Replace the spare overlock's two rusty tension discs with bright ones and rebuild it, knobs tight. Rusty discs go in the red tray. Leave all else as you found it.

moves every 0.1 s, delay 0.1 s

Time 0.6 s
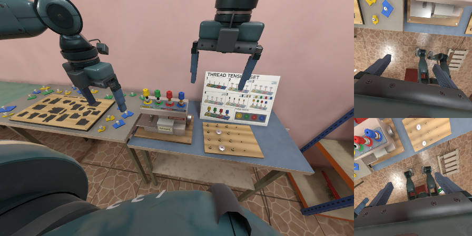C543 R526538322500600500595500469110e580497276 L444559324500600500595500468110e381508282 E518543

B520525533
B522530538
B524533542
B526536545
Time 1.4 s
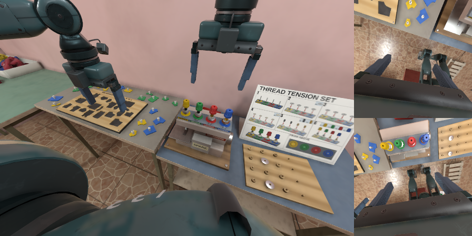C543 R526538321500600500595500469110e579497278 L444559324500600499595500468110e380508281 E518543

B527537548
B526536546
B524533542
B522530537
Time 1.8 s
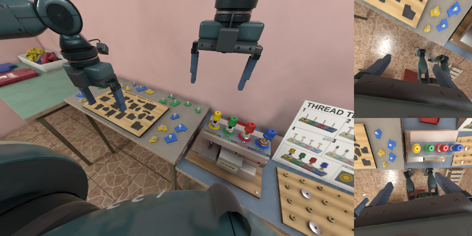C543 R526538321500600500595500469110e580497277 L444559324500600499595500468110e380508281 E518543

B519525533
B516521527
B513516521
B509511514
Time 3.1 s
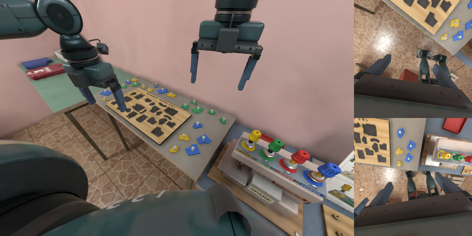C543 R526538322500600500595500469110e582497274 L444559324500600499595500468110e383508281 E518543

E470497
E439495
E405492
E377489
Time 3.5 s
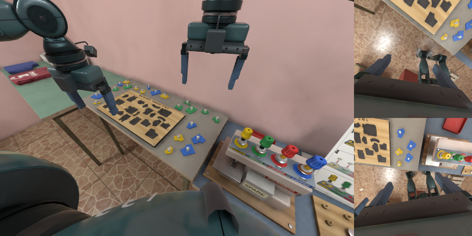C542 R512538324500600500599500483110e574497286 L431559314500600499598500483110e376508264 E510542

E357487
E350487
E353487
E369489
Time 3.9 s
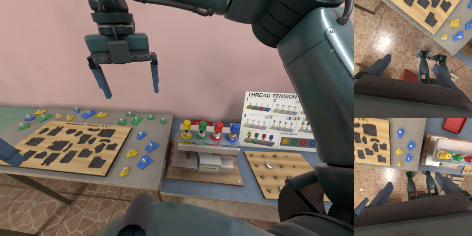C539 R457540315500600500591500541110e530498317 L395561261500600499591500540110e377510189 E476539

E394491
E428494
hold
hold
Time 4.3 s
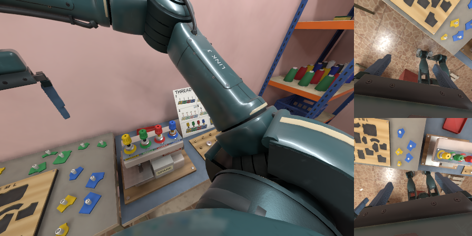C537 R424540288500600500565500576110e489499321 L391561214501600500566500575110e406510140 E451537

hold
hold
hold
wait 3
R500500498499501500500
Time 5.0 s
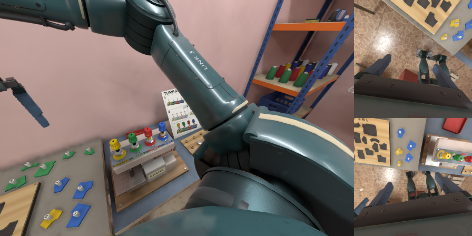C537 R422540285500600500563500578110e486499321 L391561210501600500563500578110e409510137 E449537

R499501494496502501500
R498501489493503502500
R497501485490504502500e502501503
R496500480487505502500e502500502
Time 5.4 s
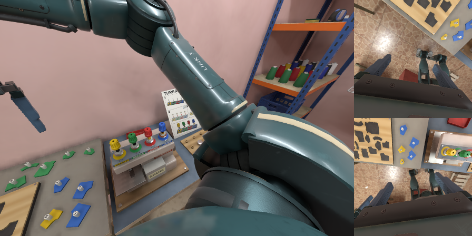C537 R421541281498600491566508575110e486500322 L391561210501600500563500578110e409510137 E449537

R496498475485507502500e502502504
R495495472482509502500e502504506
R494492469478511501500e503504506
R494488466475513500500e504505507
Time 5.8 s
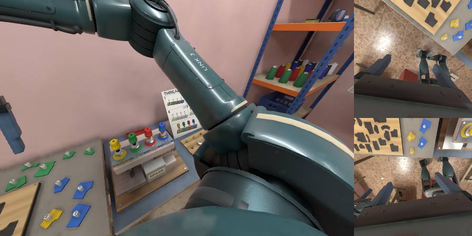C537 R419539270492594466574528561110e487501324 L391562210501600500563500578110e409510137 E449537

R493483465473515499500e504506508
R492477465470517497500e505506509
R490470467467519495500e505506510
R488464470465521492500e505507510
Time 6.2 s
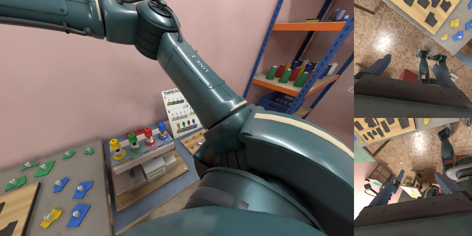C537 R415530255483572433586544525110e489503327 L391561210501600500563500578110e409510137 E449537

R485458475463523490500e506508510
R483455483461524487500e506509511
R480452493459524483500e507509511
R476451504457525480500e507510511
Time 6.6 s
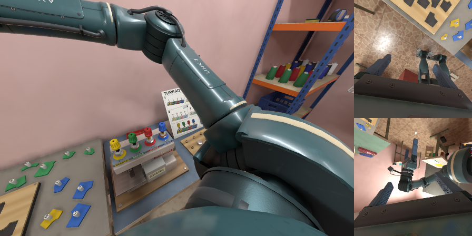C537 R410514247468538413593530478110e491506330 L391562210501600500563500578110e409511137 E449537

R472453516456525477500e507511511
R470459527455525475500e508510511
R469468539453526472500
R468479549452525469500
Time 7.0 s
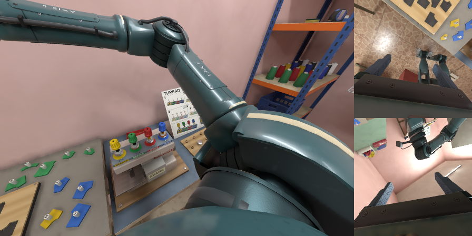C537 R396494258437494422573462444110e495510336 L391561210501600500563500578110e409510137 E449537

R469491557452525468500
R472506562452525467500
R478519565451525466500e511509510
R486533565451526465500e511510510
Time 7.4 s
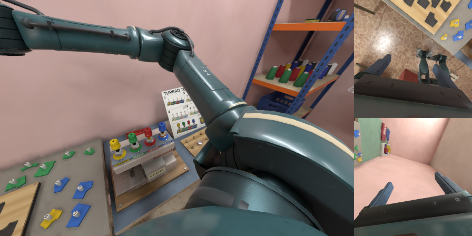C537 R386493280412487454530410469110e498513339 L391561210501600500563500578110e409510137 E449537

R494546562453526465500
R504555556454526466500
R514561551455528466500
R525559549455530467500e515504507
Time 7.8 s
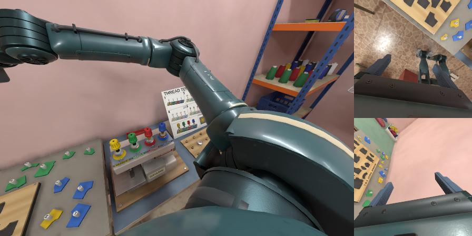C537 R385514305402516491481408536110e503518343 L391562210501600500563500578110e409511137 E449537

R534554546456532471500e517500506
R540547541459534474500
R545543534463535475500
R548539527467535477500
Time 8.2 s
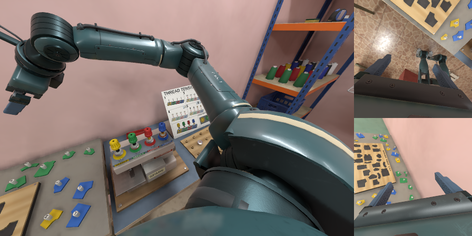C537 R402538324422561512488465593110e511520347 L391561210501600500563500578110e409510137 E449537

R550535521470534478500
R552530515473533479500
R552525510477531480500
R550520506481529480500
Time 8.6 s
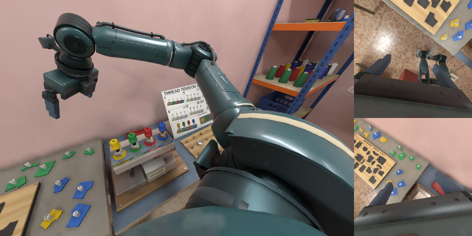C537 R424551331451586513530503595110e518522349 L391561210501600500563500578110e409510137 E449537

R547516504484526481500
R544512502487524483500
R541508501490521484500
R536505500492519485500
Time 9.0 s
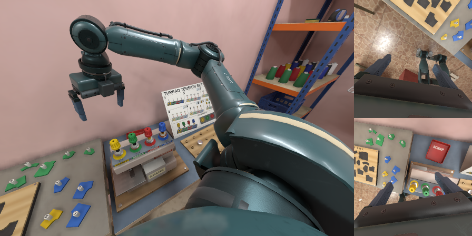C537 R443557332478597507563509577110e523522350 L391561210501600500563500578110e409510137 E449537

R531504499493516487500e506502501
R526503499495513489500e506505502
R522502499496510491500
R517500499497508493500
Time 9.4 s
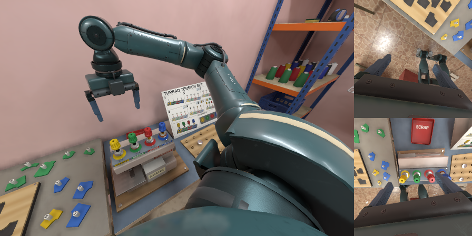C537 R455558332495600501578503562110e526523350 L391561210501600500563500578110e409510137 E449537

R511499499499505495500
R506500499500503497500
hold
hold
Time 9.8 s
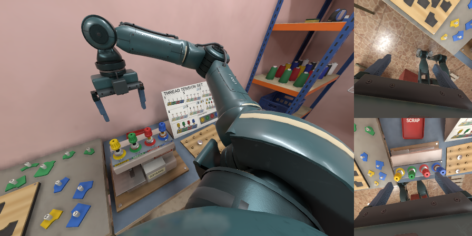C537 R458558331500600500581500558110e527523350 L391561210501600500563500578110e409510137 E449537

R500500500499500500460
R501502497499500500460
R502506492500500500460
R504514487500500500460
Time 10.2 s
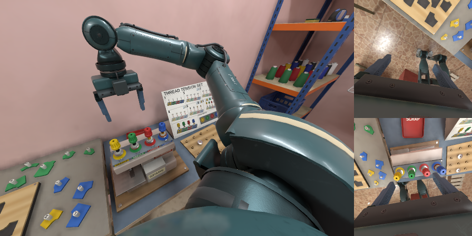C537 R458559330500600500581500558090e527523350 L391561210501600500563500578110e409510137 E449537

R505523486499501500460
R504530490499501500460
R502531496
R500524499
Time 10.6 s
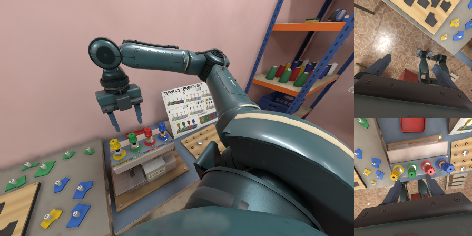C537 R460570326501600499582500557054e528528352 L391561210501600500563500578110e409510137 E449537

R500515500
R500507500
hold
hold
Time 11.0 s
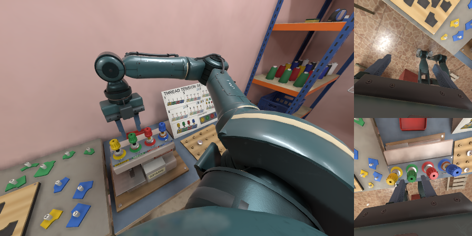C537 R460574326500600499582500557041e529530352 L391561210501600500563500578110e409510137 E449537

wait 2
R499504499500499500500
R497508499500499501500
R498515499500499501500
R499519499
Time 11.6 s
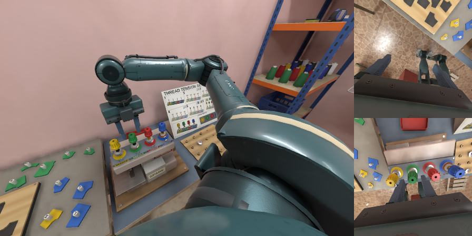C537 R459578325500600499581501558041e528531352 L391561210501600500563500578110e409510137 E449537

R500518500
R500512500
R500506500
hold
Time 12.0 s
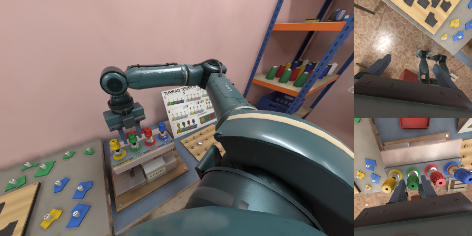C537 R459583325499600499581501558041e528533353 L391561210501600500563500578110e409510137 E449537

hold
R500500500
R500500500500500500460
R500500500500500500460
R500500500500500500460
hold
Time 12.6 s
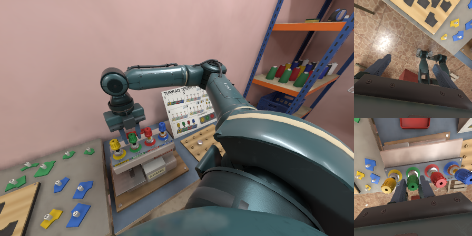C537 R459583325499600499581501558030e528534353 L391561210501600500563500578110e409510137 E449537

hold
hold
R500500500500496500500
R500500500500478500500
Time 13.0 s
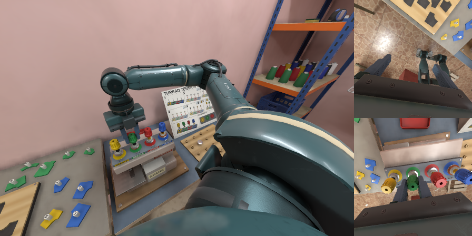C537 R459583325499600499580501560029e528534353 L391561210501600500563500578110e409510137 E449537

R500500500500459500500e499500500
R500500500500449500500
R500500500500447500500
R500500500500446501500e500502500
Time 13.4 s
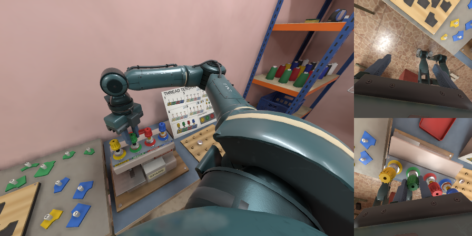C537 R459583325500600499526501597029e528535353 L391562210500600500563500578110e409511137 E449537

R500500500500446501500
R500500500499446500500
R500500500499447500500
R500500500499447500500e499501500
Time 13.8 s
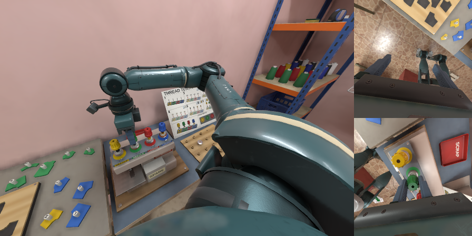C537 R459583325500600499451501587029e528536353 L391562210501600500563500578110e409510137 E449537

R500500500499446500500
R500500500499446500500
R500500500499447500500
R500500500499447501500e501501500
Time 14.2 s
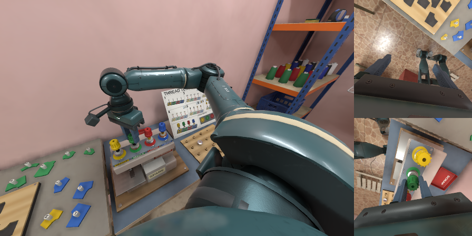C537 R459583325500600499404501527029e527537353 L391562210500600500563500578110e409510137 E449537

R500500500500446501500
R500500500500446501500
R500500500500446501500
R500500500500447501500e501500500
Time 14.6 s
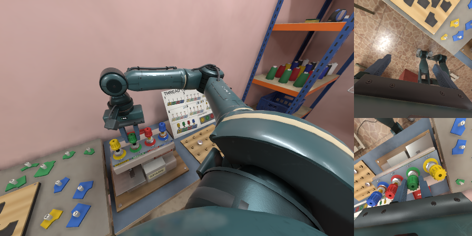C537 R459583325501600500412500452029e527538353 L391562210501600500563500578110e409510137 E449537

R500500500500447501500
R500500500499447501500
R500500500499447501500
R500500500499446501500
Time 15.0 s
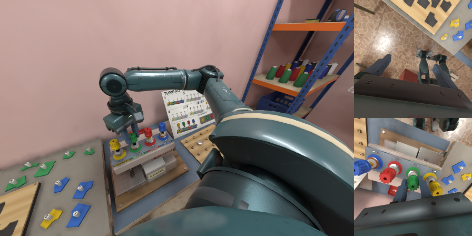C537 R459583325500600500471500404029e527539353 L391562210501600500563500578110e409511137 E449537

R500500500499450501500e502500500
R500500500499468500500
R500500500499488500500
hold
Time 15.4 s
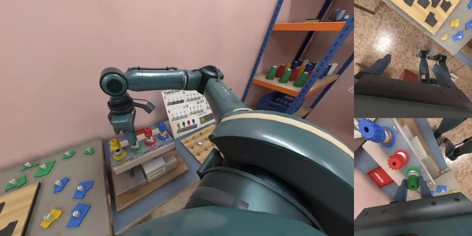C537 R459583325500600500519500402029e527538353 L391561210501600500563500578110e409510137 E449537

hold
R500500500499500500510
R500500500499500500508
hold
hold
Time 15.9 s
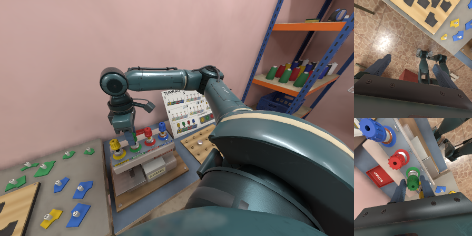C537 R459583325500600500519500402037e527538353 L391561210501600500563500578110e409510137 E449537

R500500500500504500500
R500500500500523500500
R500500500500543500500
R500500500500554499500
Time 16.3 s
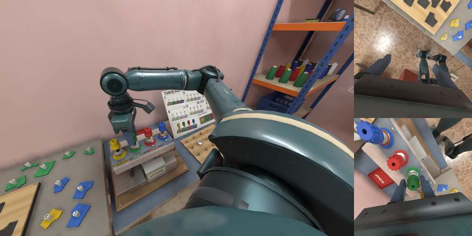C537 R459583325500600499496499400037e528539353 L391561210501600500563500578110e409510137 E449537

R500500500500556499500e500497500
R500500499501557499500
R500500500501557500500
R500500500500557500500e502496500
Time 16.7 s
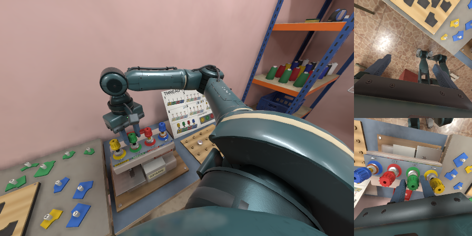C537 R459583325500600500425500434037e527538353 L391561210500600500563500578110e409510137 E449537

R500500500500556500500
R500500500500556499500
R500500500500556499500
R500500500500557499500e501496500
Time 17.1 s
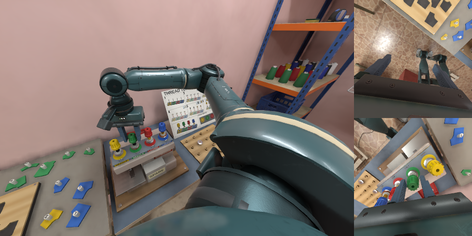C537 R459583325500600500400500500037e527537353 L391562210500600500563500578110e409510137 E449537

R500500500500557500500
R500500500500556500500
R500500500500556499500e501496500
R500500500500557499500
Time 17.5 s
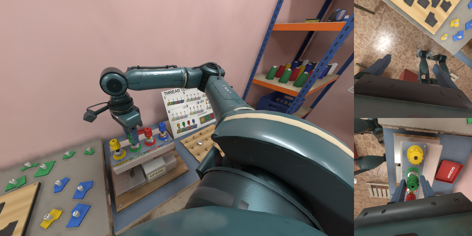C537 R459583325500600499431501573037e528536353 L391561210501600500563500578110e409510137 E449537

R500500500501557500500
R500500500500557500500
R500500500500556500500e500495499
R500500500500556499500
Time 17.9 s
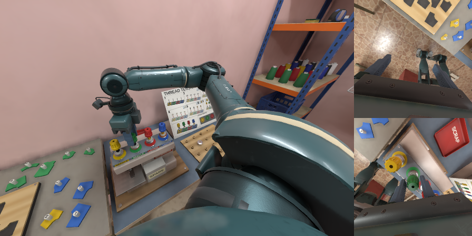C537 R459583325500600499518501598037e528534353 L391562210501600500563500578110e409511137 E449537

R500499499500557499500
R500499500500557500500
R500500500500556500500e501494499
R500500500500556500500
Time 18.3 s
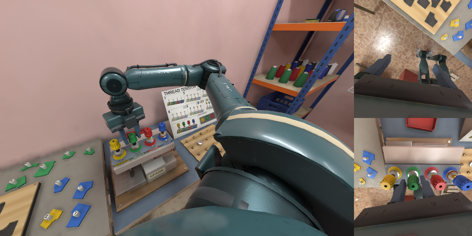C537 R459583325500600499584501554037e528533352 L391562210501600500563500578110e409511137 E449537

R500500500500557500500
R500500500500557499500
R500501501500556499500
R500500500500556500500e500495499
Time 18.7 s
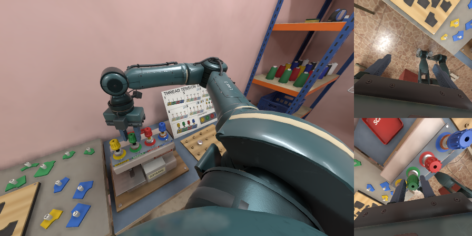C537 R459583325500600499597500475037e528532352 L391561210501600500563500578110e409510137 E449537

R500500500501553500500
R500500500500534500500
R500500500500513500500
hold
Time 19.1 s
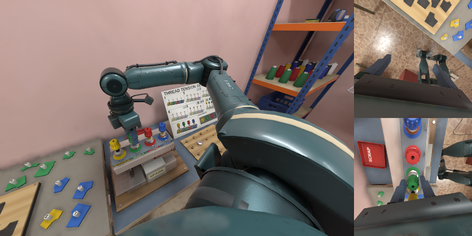C537 R459583325499600499565500424037e529531352 L391562210500600500563500578110e409510137 E449537

hold
R500500500500500500463
hold
hold
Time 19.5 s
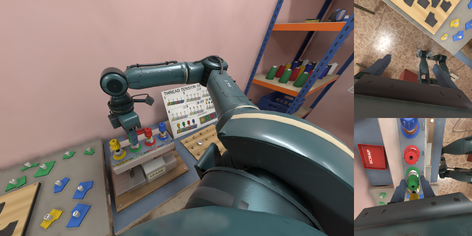C537 R459583325499600500565500424033e529531352 L391562210501600500563500578110e409511137 E449537

hold
R500500500500496500500
R500500500500477500500
R500500500500456500500
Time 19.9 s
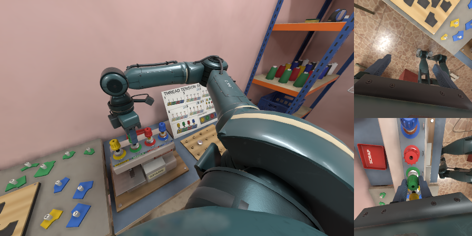C537 R459583325499600499569500428029e529531352 L391562210501600500563500578110e409511137 E449537

R500500500500446500500e499502500
R500500500500444500500
R500500500499444500500
R500500500499444500500e499501500
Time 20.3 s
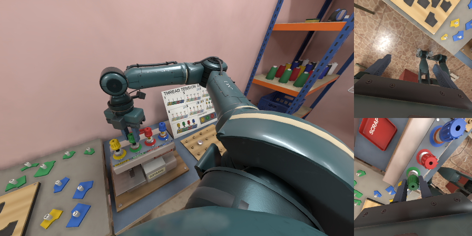C537 R459583325500600499600500497029e528532352 L391561210501600500563500578110e409510137 E449537

R500500500500443501500
R500500500500443501500
R500500500500443501500
R500500500499443500500
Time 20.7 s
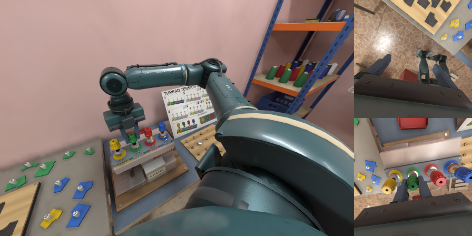C537 R459583325500600499570500571029e528533353 L391561210501600500563500578110e409510137 E449537

R500500500499443500500e499501500
R500500500499444501500
R500500500499444501500
R500500500499444501500
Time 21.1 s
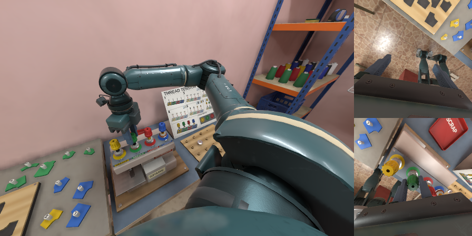C537 R459583325500600499496501600029e528535353 L391561210501600500563500578110e409510137 E449537

R500500500499443500500e499502500
R500500500499443500500
R500500500499443500500
R500500500499444500500e499502500
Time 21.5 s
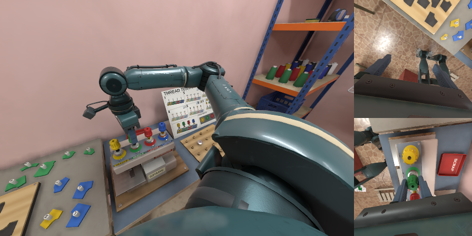C537 R459583325500600500424500565029e528536353 L391561210501600500563500578110e409510137 E449537

R500500500499443500500
R500500500500443500500
R500500500500444500500e499501500
R500500500500443500500
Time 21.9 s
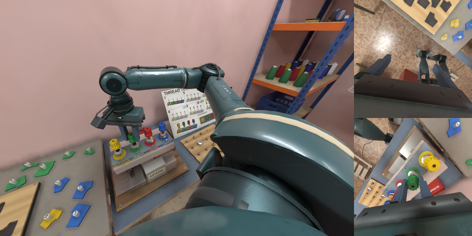C537 R459583325500600500401500488029e527537353 L391561210501600500563500578110e409510137 E449537

R500500500500443500500
R500500500499443501500
R500500500499444501500e501502500
R500500500499443501500
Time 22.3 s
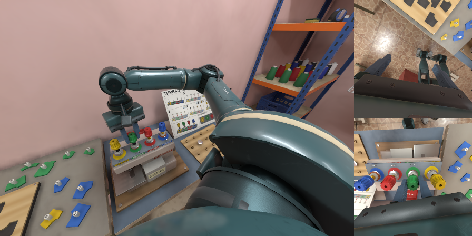C537 R459583325500600500441500419029e527538353 L391561210501600500563500578110e409510137 E449537

R500500500499443501500
R500500500499447501500e502500500
R500500500499466501500
hold
